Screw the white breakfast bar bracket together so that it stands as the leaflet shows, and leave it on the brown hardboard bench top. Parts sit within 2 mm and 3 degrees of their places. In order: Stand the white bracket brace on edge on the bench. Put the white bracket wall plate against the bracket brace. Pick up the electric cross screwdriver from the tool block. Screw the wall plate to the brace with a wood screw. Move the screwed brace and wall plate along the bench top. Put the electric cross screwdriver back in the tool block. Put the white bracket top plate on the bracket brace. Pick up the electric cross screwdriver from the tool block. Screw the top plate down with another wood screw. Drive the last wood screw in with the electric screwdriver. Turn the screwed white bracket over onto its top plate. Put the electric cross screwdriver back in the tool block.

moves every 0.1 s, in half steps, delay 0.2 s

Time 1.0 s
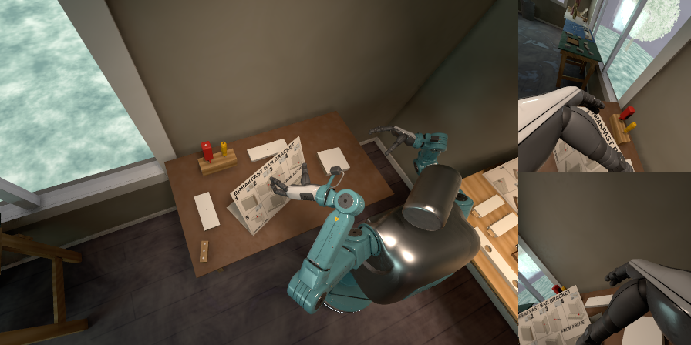C562 R654707393412532465463500593096t515488623i521606624m504606625e742756393 L546678337479544587589471536096t515512623i521394624m504394625e557691250

hold
R501496498e506492500 L501496498
R501484498e520474496 L501484496e505482491
R501470496502500501500e530454491 L502470494e511464487
R503456497e531442487 L502458494502500501500e512450483
R501448496e527434488 L501450498e514440483
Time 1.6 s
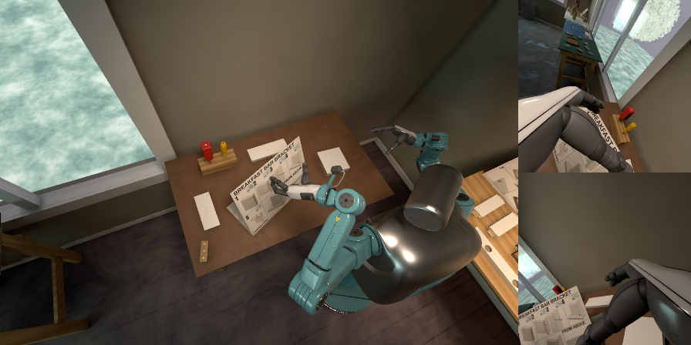C562 R654704392412532465463500593096t515488623i521606624m504606625e746750393 L546675336479544587589471536096t515512623i521394624m504394625e558688248

R501444498e521430488 L500444500e517434486
R500450500e517440486 L501450498e512440487
R499454502e515444486 L500454500e510444488
R500456500e513448485 L500456500e509446490
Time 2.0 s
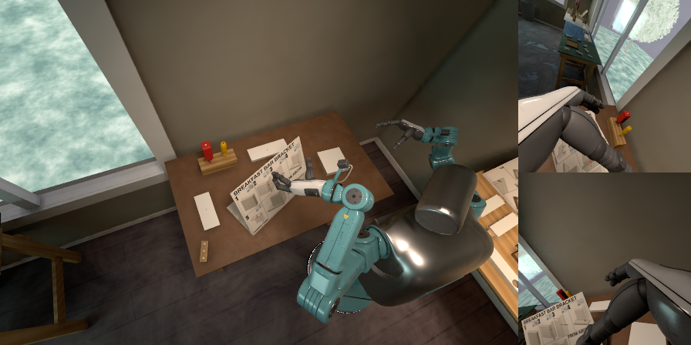C562 R655692392412532465463499593096t515488623i521606624m504606625e750736390 L546664336479544587589471536096t515512623i521394624m504394625e561675245

R502458501e513450485 L500456500e509446490
R500460500e511452485 L500458500e507448492
R499460502e511452485 L499460502e507448492
R499460502e511450487 L499460502e506448494
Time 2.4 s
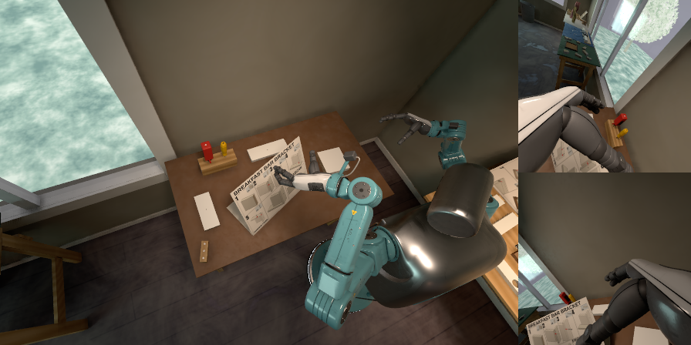C562 R655684392412532465463500593096t515488623i521606624m504606625e752728388 L546655336479544587589471536096t515512623i521394624m504394625e563666243

R499460502e511452487 L499462502e506448494
R499460502e511450487 L499460502e506448494
R499462502e512450487 L499460502e506448495
R499470504e513456485 L499468504e504452495
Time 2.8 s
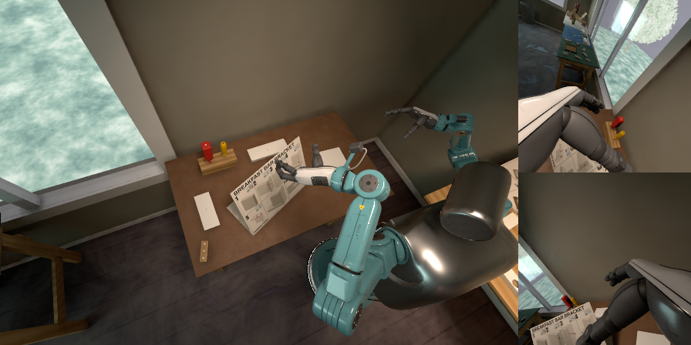C562 R655676392412532465463500593096t515488623i521606624m504606625e754718385 L546647336479544587589471536096t515512623i521394624m504394625e564655242

R499482504498500499500e512468487 L499482504498500499500e501464496
Re509484492 L499494504
hold
hold
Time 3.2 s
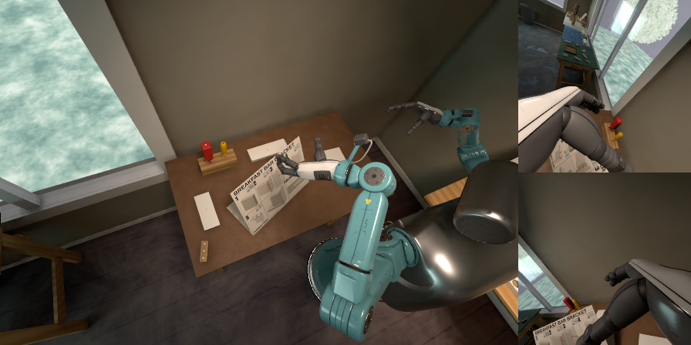C562 R654670392412532465463500593096t515488623i521606624m504606625e757708382 L546642337479545587589471536096t515512623i521394624m504394625e565645241

R500498500
hold
hold
L498502499
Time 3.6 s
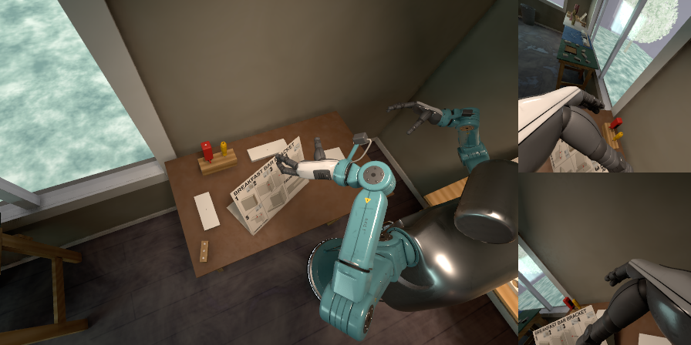C562 R654671393412532465463500593096t515488623i521606624m504606625e757708381 L546642337479545587589471536096t515512623i521394624m504394625e565644241

L493512502499504497500
L486526504496508492500
L478544510495514488500
L476564517494520486500
L478580529491526482500e458566512
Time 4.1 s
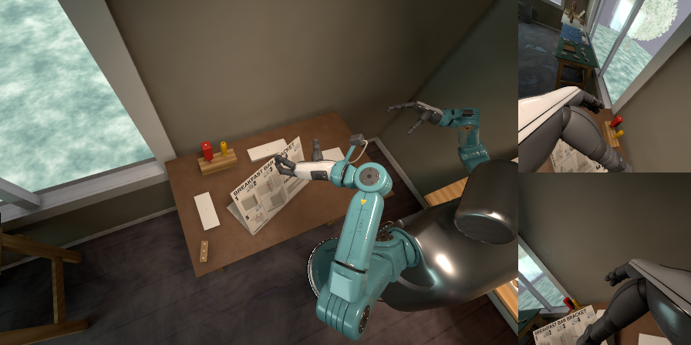C562 R654670393412532465463500593096t515488623i521606624m504606625e757708381 L545644337483546587589469534096t515512623i521394624m504394625e563647241

L489594541489534482500e456576520
L503602551491542482500e454588534
R500500500 L521608565493548483500e454596546
L541608576493552483500e458596558
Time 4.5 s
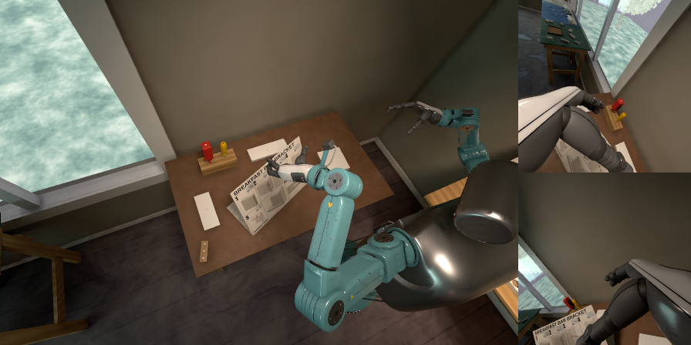C562 R654670393412532465463500593096t515488623i521606624m504606625e757708381 L542663344509553584590459516096t515512623i521394624m504394625e551666246

L564604581494556487500e465596571
L585594584497560491500e473588578
L599582580500560494500e485578581
L605566573503558497500e493566582
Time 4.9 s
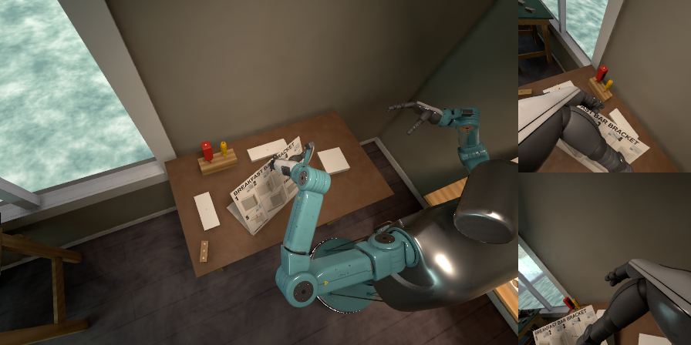C562 R654670393412532465463501593096t515488623i521606624m504606625e757708381 L551683358542554573586450488096t515512623i521394624m504394625e545681256

L605554561505552497500e500554573
L598538548504544499500e503542568
L583528535504536501500e505530556
L561518526504528501500e506520542
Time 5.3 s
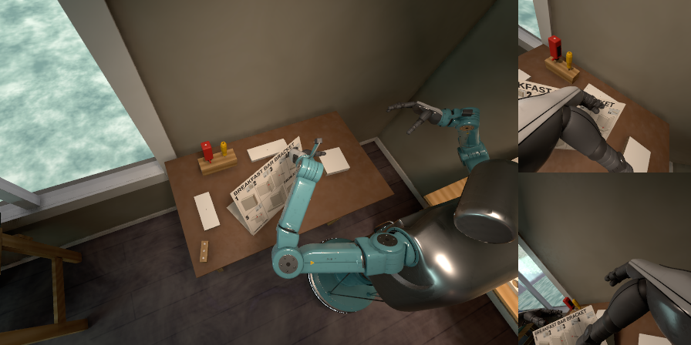C562 R654670393412532465463500593096t515488623i521606624m504606625e757708381 L574698372570552550572448453096t515512623i521394624m504394625e544696273

L536510513504516501500
L513504504
hold
hold
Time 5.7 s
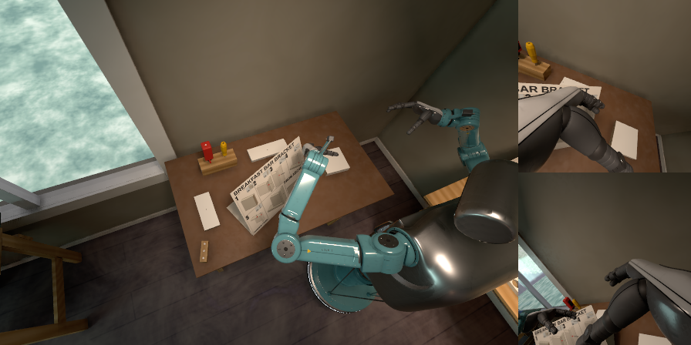C562 R654670393412532465463500593096t515488623i521606624m504606625e757708381 L589703377578551535561450438096t515512623i521394624m504394625e545701283

hold
R496518511500504494500t500502501i500498501m500498500 L511508518502502507500t500498501i500502501m500502500
R494538525498508487500t500505501i500495501m500495500 L526520538504504514500t500496501i500505501m500505500
R490560543498514480500t500504501m500495500 L539530561507506523500
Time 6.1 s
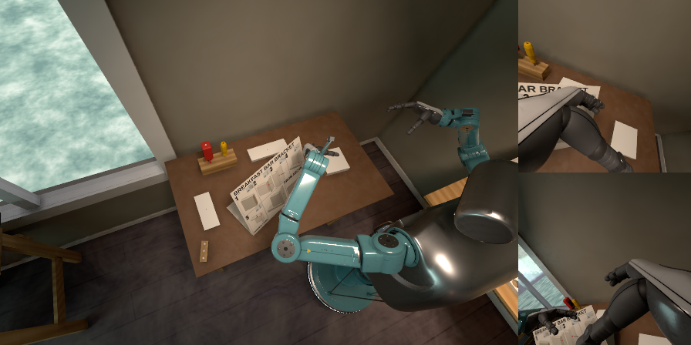C562 R654672393412533466464501593096t515488623i521605624m504606625e757708381 L589704378577552535561452437096t515512623i521395624m504394625e545702284

R488574551497516476500t500506501i500494500m500495500 L548538574507506530500t500494501i500506500m500505500
R485582554496518473500t500506500i500495500m500495500 L552546580509508532500t500494500i500505500m500505500
R484584556496518473500i500495500m500495500 L550554579507510532500t500495500i500505500m500505500
R487586555498518474500t500504500i500495500m500495500 L542564574501510530500t500496500i500505500m500505500
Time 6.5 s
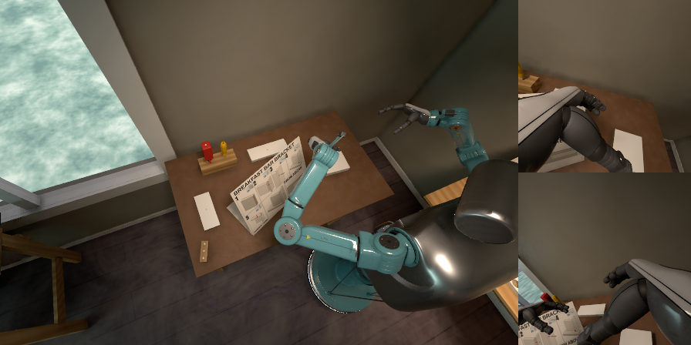C562 R652687404415547474475509596088t515496625i521597625m504599625e755709382 L599712392568565535565468432088t515505625i521403625m504401625e551707301

R487588553497516476500t500505500i500495500m500495500 L534576565495512528500t500495500i500505500m500505500
R491590549496514480500t500505500i500495500m500495500 L523588553488514525500t500495500i500505500m500505500
R492594546495510482500t500505500i500495500m500495500 L511596543483514522500t500495500i500505500m500505500
R495596542496508486500t500505500i500495500m500495500 L503602537477514518500t500495500i500505500m500505500e532508539
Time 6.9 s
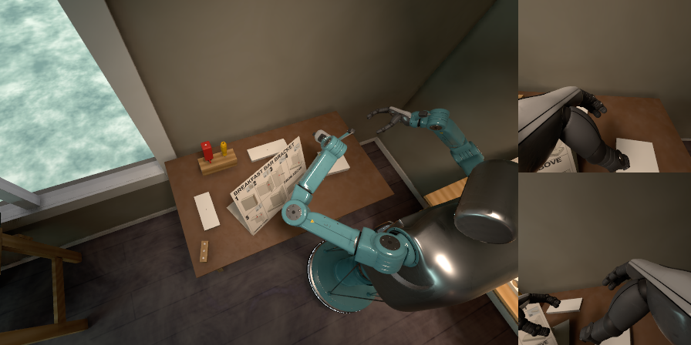C562 R650706415422560481488515598076t515502624i521591625m504593625e751711382 L606728405557578526564478426076t516499624i521409625m504407625e560711315

R498598539494504492500t500505500i500495500m500495500 L499606531474514515500t500495500i500505500m500505500
R502600534495500496500t500505500i500495500m500495500 L495604528475514513500t500495500i500505500m500505500
R505602529494498500500t500504500i500495500m500495500 L496604526475514513500t500496500i500505500m500505500
R509604524494496505500t500504500i500495500m500495500 L497602524474514515500t500496500i500505500m500505500
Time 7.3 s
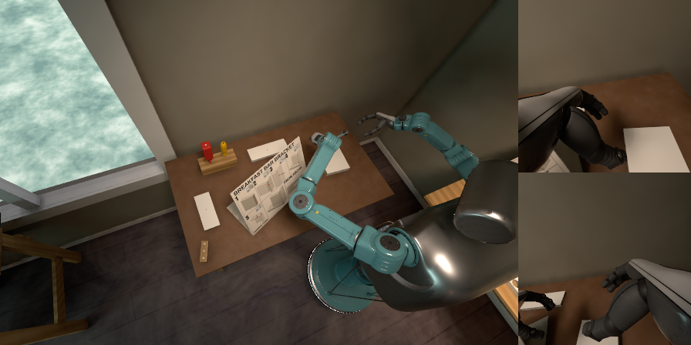C562 R649727424426564481492520598064t515507624i521585625m504587625e750717380 L606750412549587506558472424064t516493624i521415625m504413625e568714323

R510606520493492508500t500504500i500495500m500495500 L497596524477514514500t500496500i500505500m500505500
R513606519492490512500t500504500i500495500m500495500 L498576520482510511500t500496500i500505500m500505500
R513606519492490512500t500504500i500495500m500495500 L498554514487506508500t500496500i500505500m500505500
R512604516494490513500t500504500i500495500m500495500 L498528506t500496500i500505500m500505500
